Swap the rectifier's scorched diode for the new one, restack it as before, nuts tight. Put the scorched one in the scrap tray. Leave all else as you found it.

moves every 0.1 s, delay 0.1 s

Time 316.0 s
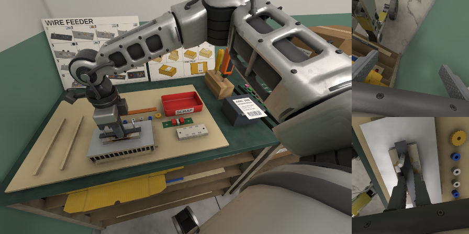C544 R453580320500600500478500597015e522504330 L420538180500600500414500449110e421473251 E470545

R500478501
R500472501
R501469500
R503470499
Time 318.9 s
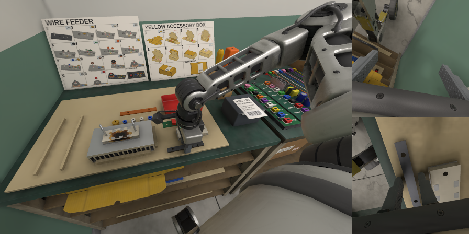C544 R507594315500600500478500597027e572512331 L420538180500600500414500449110e421473252 E470545

hold
R500497500
R500491500
R500478500
R500464500
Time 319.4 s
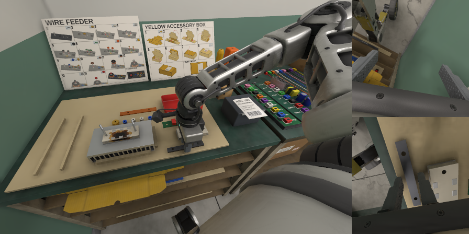C544 R507591315500600500478500597027e572511330 L420538180500600500414500449110e421473251 E470545

R499454500
R496448500e505478491
R487451501500500500531e493475495
R475459503e477475500
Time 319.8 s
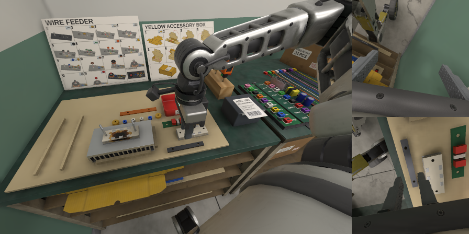C544 R506571315500600500478500597027e576504327 L420538180500600500414500449110e421473251 E470545

R462473504
R451486504
R445495504
R443500504
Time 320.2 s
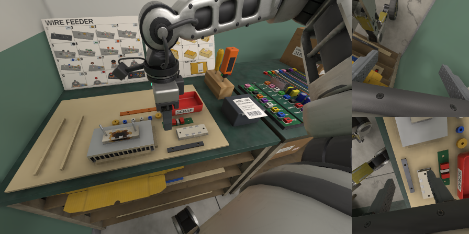C544 R488561317500600500478500597058e562495329 L420538180500600500414500449110e421473252 E470545

R443501505
R444501506e445499497
R449502505
R457506504
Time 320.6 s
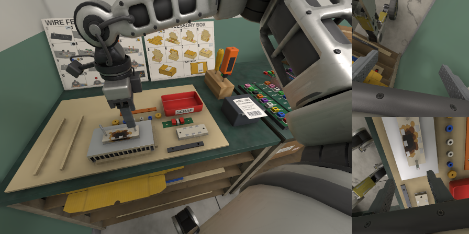C544 R464561319500600500478500597058e537494329 L420538180500600500414500449110e421473251 E470545

R470516503
R485530503
R495539502
R499540501
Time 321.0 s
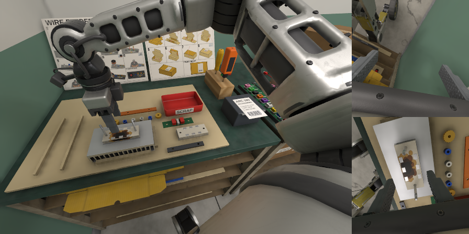C544 R454569320500600500478500597058e524498328 L420538180500600500414500449110e421473252 E470545

R500533500
R500522500500500500500
R500512500
hold
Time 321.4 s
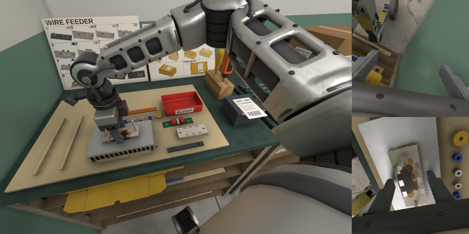C544 R453582320500600500478500597058e521505330 L420538180500600500414500449110e421473251 E470545

hold
hold
R500500500500500500460
R500500500500500500460
R500500500500500500460
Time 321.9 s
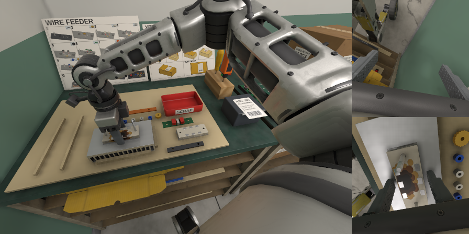C544 R453582320500600500478500597047e521505330 L420538180500600500414500449110e421473251 E470545

R500500500500500500490
R500500500500500500490
R500500500500500500490
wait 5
R500494500
R500486500
R500477500
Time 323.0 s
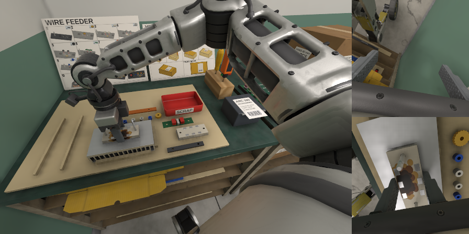C544 R453581320500600500478500597043e521505330 L420538180500600500414500449110e421473251 E470545

R500471500e504484496
R500468500e504482495
R501468501
R505472505
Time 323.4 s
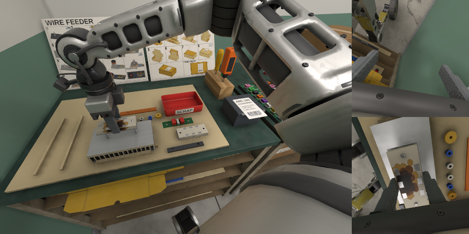C544 R453569320500600500478500597043e523499329 L420538180500600500414500449110e421473252 E470545

R511477511
R521486521
R531495530
R537500536
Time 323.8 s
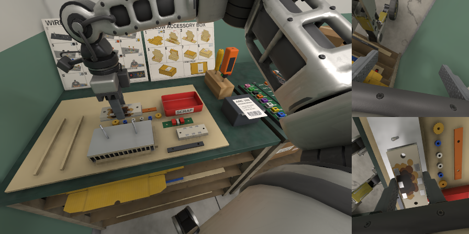C544 R462561328500600500478500597043e534496330 L420538180500600500414500449110e421473251 E470545

R539500537
R540500538e537504503
R540500538e535504501
R539499538e533506500
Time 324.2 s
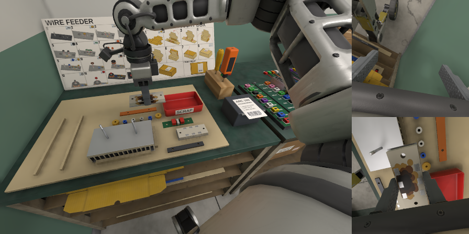C544 R479561344500600500478500597043e550499332 L420538180500600500414500449110e421473251 E470545

R539500538e530507499
R539500538
R539502538
R536511534
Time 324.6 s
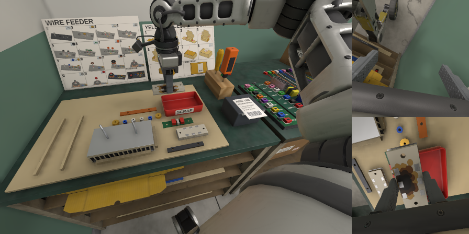C544 R496561361500600500477500597043e561502331 L420538180500600500414500449110e421473251 E470545

R530522529
R520532520
R511537511
R504531504
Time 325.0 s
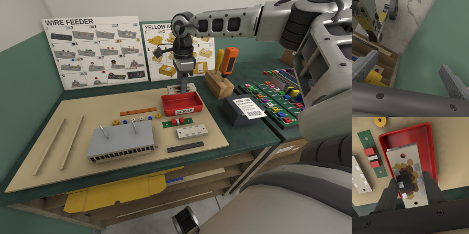C544 R505574370500600500478500597043e566509332 L420538180500600500414500449110e421473251 E470545

R501519501
R500508500e499500500
hold
hold
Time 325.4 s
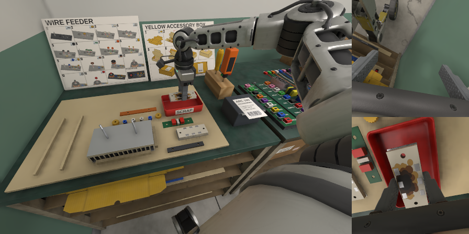C544 R506579370500600500478500597043e566510333 L420538180500600500414500449110e421473251 E470545

hold
hold
hold
R499506500
R500514500
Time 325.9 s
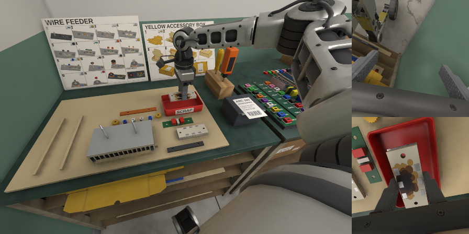C544 R505580370500600500478500597043e565511333 L420538180500600500414500449110e421473252 E470545

R500523500
R500528500
R500523500
R500515500
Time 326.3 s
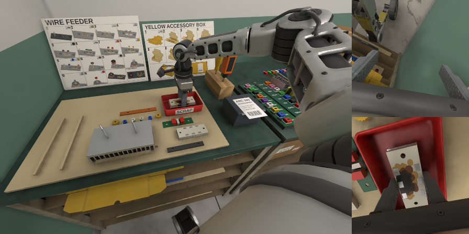C544 R505589370500600500478500597043e564514333 L420538180500600500414500449110e421473251 E470545

R500506500
hold
hold
R501500500500500500515
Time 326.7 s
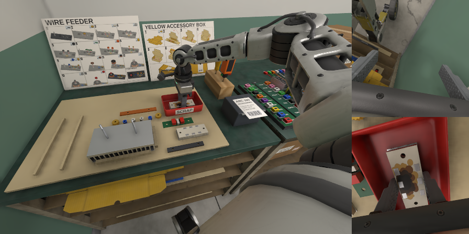C544 R505592370500600500478500597043e564515334 L420538180500600500414500449110e421473251 E470545

hold
hold
hold
R500497499
R500492499
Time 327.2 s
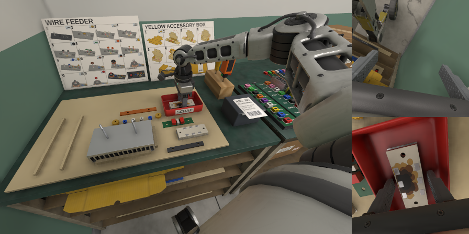C544 R506592370500600500478500597058e564515334 L420538180500600500414500449110e421473251 E470545

R500482496
R501472491
R504470480
R507476467e522487490
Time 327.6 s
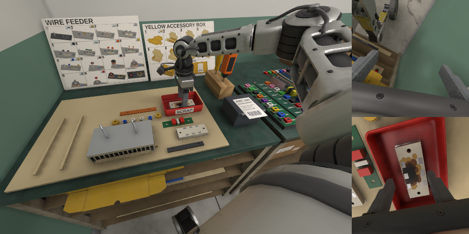C544 R506581366500600500478500597058e568511332 L420538180500600500414500449110e421473252 E470545

R510486457e525489488
R511494451
R511500449
R510503450
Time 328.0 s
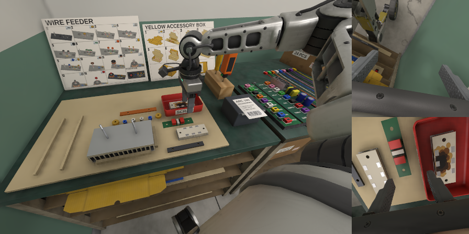C544 R510578348500600501477500597058e576509328 L420538180500600500414500449110e421473252 E470545

R509509457
R507518469
R504522481
R502519491
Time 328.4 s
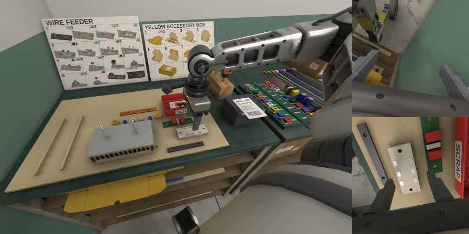C544 R514584332500600500478500597058e583512325 L420538180500600500414500449110e421473252 E470545

R500512497
R500506500
hold
hold
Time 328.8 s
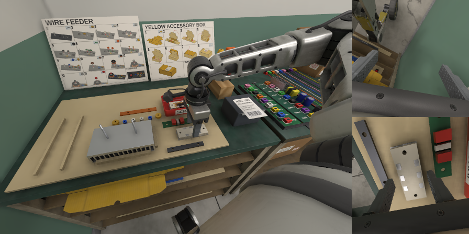C544 R514587331500600500478500597058e583513326 L420538180500600500414500449110e421473251 E470545

hold
R500505500
R500511500
R500514500
R500512500e497500502
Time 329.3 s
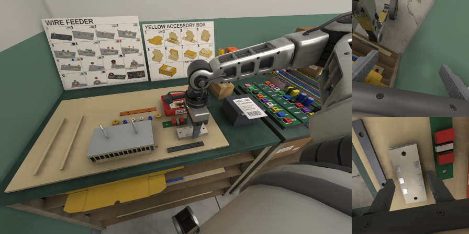C544 R514591331500600500478500597058e582515326 L420538180500600500414500449110e421473251 E470545

R500507500
hold
hold
R500500500500500500460
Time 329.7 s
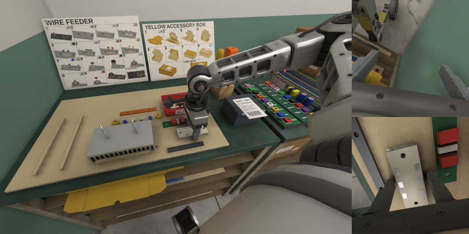C544 R514593331500600500478500597058e582514326 L420538180500600500414500449110e421473251 E470545

R500500500500500500460
R500500500500500500460
R500500500500500500490
R500499500500500500490
R500494500500500500490
R500486500
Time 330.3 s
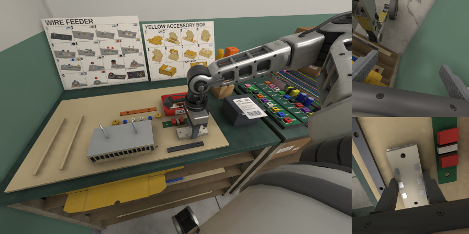C544 R514593331500600500478500597043e582514326 L420538180500600500414500449110e421473251 E470545

R500474501
R500463500
R498453500
R494450499
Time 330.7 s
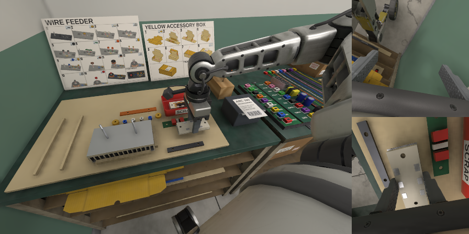C544 R514580331500600500478500597043e584510324 L420538180500600500414500449110e421473251 E470545

R484455497e487478502
R473465495e475475507
R461478493e462476511
R453489491e453481513
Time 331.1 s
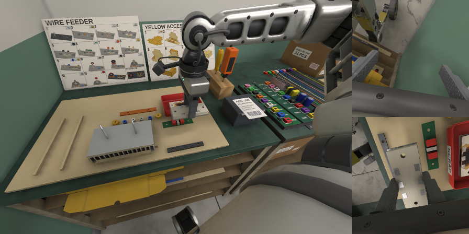C544 R505563330500600500478500597043e574501327 L420538180500600500414500449110e421473252 E470545

R449496490e448485512
R448499490e447489509
R448500490e447492506
R448500490e447495502
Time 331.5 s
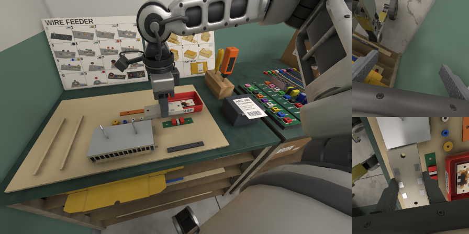C544 R484561326501600500478500597043e551496331 L420538180500600500414500449110e421473251 E470545

R448500490e448497499
R449500491e451500496
R455500492e457501494
R465501493e466502493
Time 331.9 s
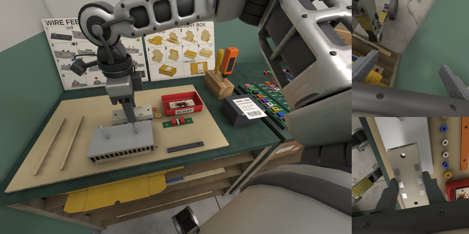C544 R462561321501600500478500597043e530495329 L420538180500600500414500449110e421473251 E470545

R479504496
R490507499
R497505500
hold
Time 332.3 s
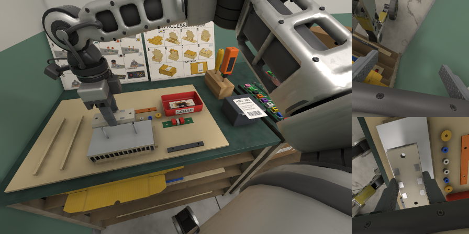C544 R454563320500600500477500597043e524496328 L420538180500600500414500449110e421473252 E470545

R500500500
hold
hold
R501502500
R501504500
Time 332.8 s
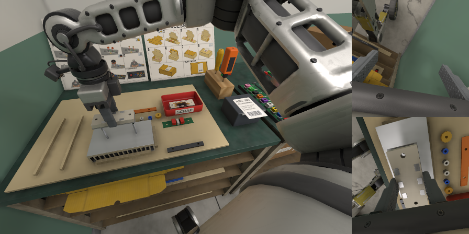C544 R453564320500600500478500597043e524497328 L420538180500600500414500449110e421473251 E470545

R500506500
R500508500
R500509500
R500510500
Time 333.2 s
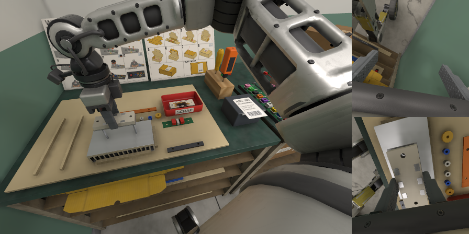C544 R454567320500600500478500597043e524498328 L420538180500600500414500449110e421473251 E470545

R500510500
R500509500
R500505500
R500502500
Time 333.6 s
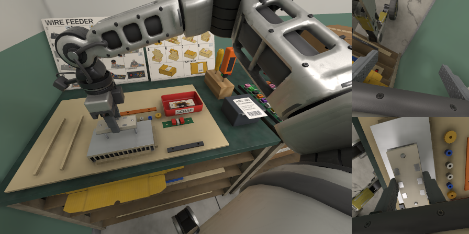C544 R454571320500600500478500597043e523500329 L420538180500600500414500449110e421473251 E470545

hold
hold
R500505500
R500512500
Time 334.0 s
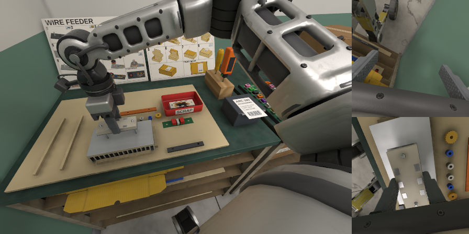C544 R453572320500600500478500597043e523500329 L420538180500600500414500449110e421473252 E470545

R500520500
R500524500
R500521500
R500513500
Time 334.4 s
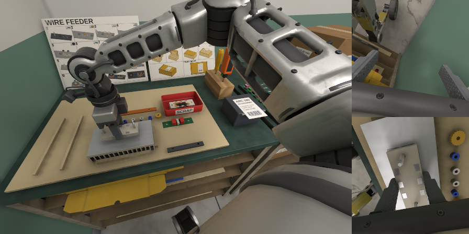C544 R454581320500600500478500597043e522505330 L420538180500600500414500449110e421473251 E470545

R500506499
R500502499500500500515
hold
hold
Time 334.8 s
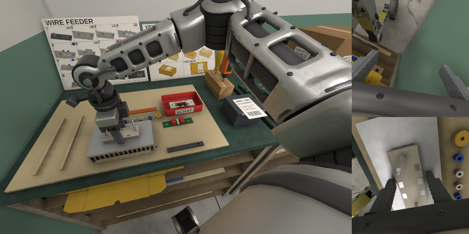C544 R454583320500600500477500597058e521506330 L420538180500600500414500449110e421473252 E470545

hold
R500499500
R500494501
R500486501
R500474500
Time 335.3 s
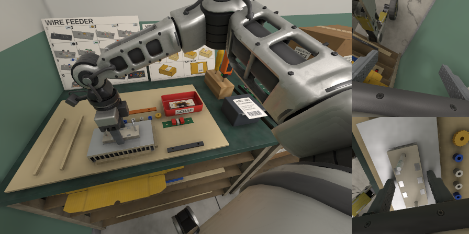C544 R454581320500600500477500597058e521505330 L420538180500600500414500449110e421473251 E470545

R500465500e505480495
R502461500
R505463500500500500469
R515474499
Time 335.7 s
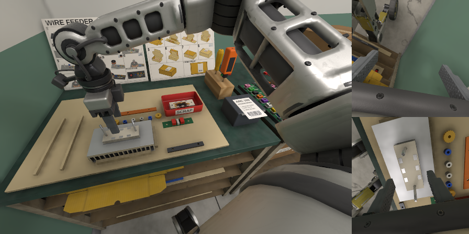C544 R454565320500600500478500597050e525497328 L420538180500600500414500449110e421473252 E470545

R527486497
R540495497
R548499496
R552500496
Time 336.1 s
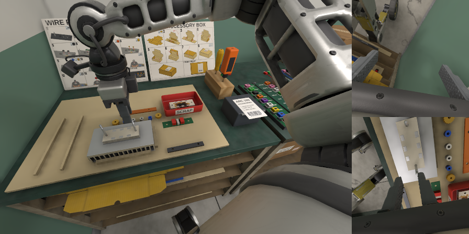C544 R467561319500600500477500597027e535494329 L420538180500600500414500449110e421473251 E470545

R552500496
R553501496e552502495
R552502495
R549509495
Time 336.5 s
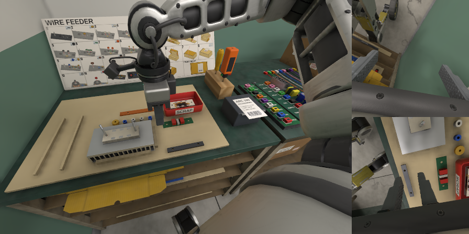C544 R492561317499600500478500597027e563495328 L420538180500600500414500449110e421473252 E470545

R543518497
R532532498
R520542498
R509544499e501517505
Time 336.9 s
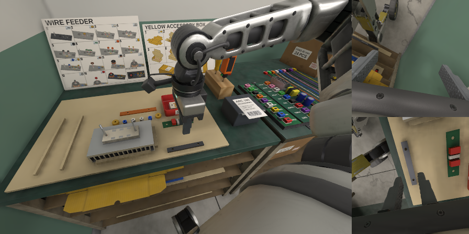C544 R506573315500600500477500597027e576505327 L420538180500600500414500449110e421473251 E470545

R502540500e494512507
R500530500
R500519500
R500508500
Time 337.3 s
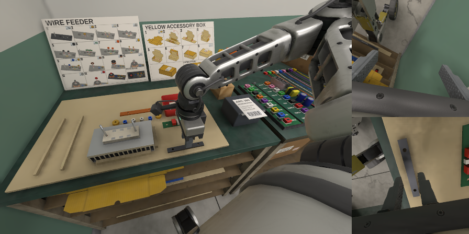C544 R507586315500600500477500597027e574509329 L420538180500600500414500449110e421473251 E470545

hold
hold
R500506500
R500513500
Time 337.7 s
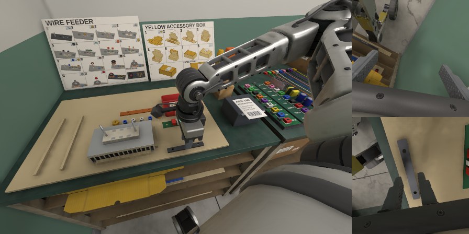C544 R507588315500600500477500597027e574510330 L420538180500600500414500449110e421473251 E470545

R500516500
R500513500
R500507500
R500503500
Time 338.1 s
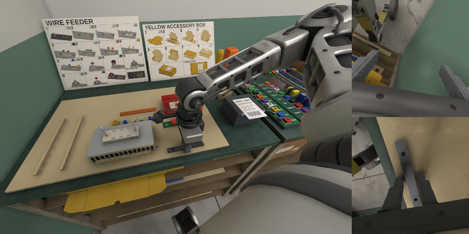C544 R507594315500600500478500597027e573512331 L420538180500600500414500449110e421473251 E470545

hold
hold
R500499500500500500473
hold
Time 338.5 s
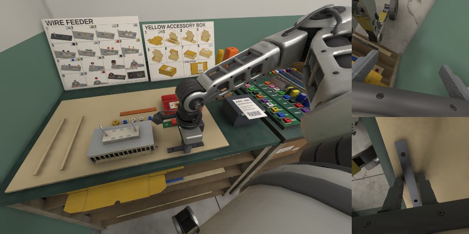C544 R507594315500600500477500597027e572513331 L420538180500600500414500449110e421473251 E470545

hold
hold
R499499500
R499494500
R500486501
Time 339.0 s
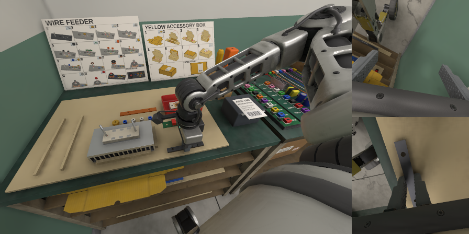C544 R507594315500600500478500597015e572513331 L420538180500600500414500449110e421473251 E470545

R500472501
R500460500e508483492
R498452500e506478491
R493450500e501478493
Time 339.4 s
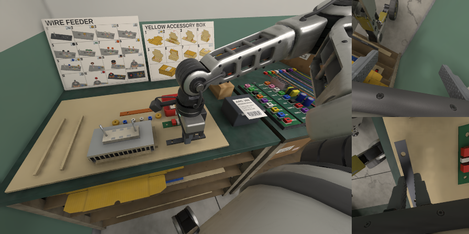C544 R507580315500600500478500597015e575508328 L420538180500600500414500449110e421473251 E470545

R481456501e486476498
R468466503
R456480504
R449492504
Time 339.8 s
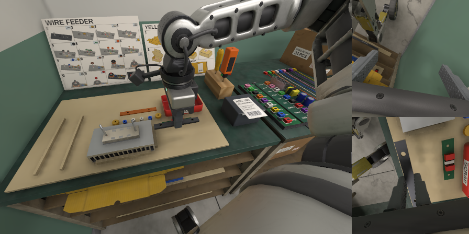C544 R497563316500600500477500597015e569498327 L420538180500600500414500449110e421473252 E470545

R446498505
R445500505
R445500505
R446501505e449500496
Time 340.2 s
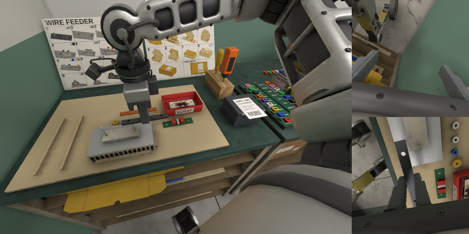C544 R474562318501600500477501597015e546495330 L420538180500600500414500449110e421473251 E470545

R452501505e455501494
R461502504
R476505503
R489508502
